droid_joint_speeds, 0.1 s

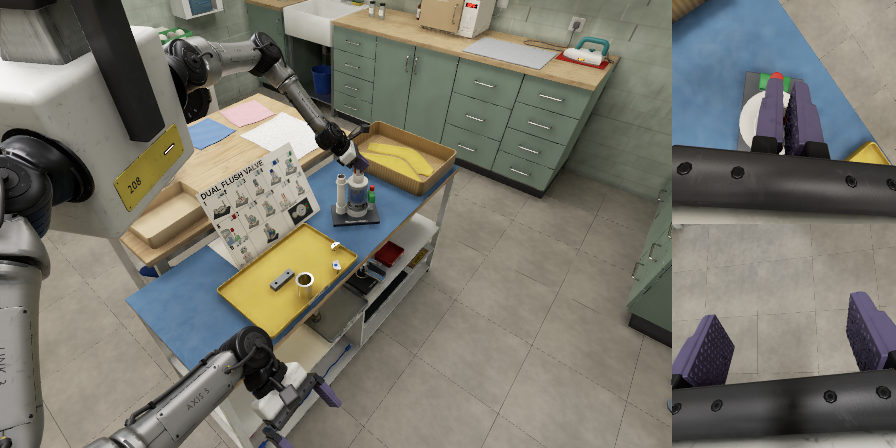R joints 56 57 -99 120 -2 -84 -69, 472 -312 324, 75 -34 -57, -41 -91 0, 94. L joints 27 79 -74 91 -4 -24 -77, 434 592 243, 68 20 -71, 28 -96 0, 7. Torso joints 612. Base. Camera 552 -516 1012, -14 71 -69, 98 19 0

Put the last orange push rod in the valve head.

[0.00, 0.00, 0.00, 0.00, 0.00, 0.00, 0.00, 0.00, -0.04, 0.01, 0.02, 0.03, -0.05, -0.02, 0.05, 0.81, 0.000, 0.000, 0.000, 0.00]
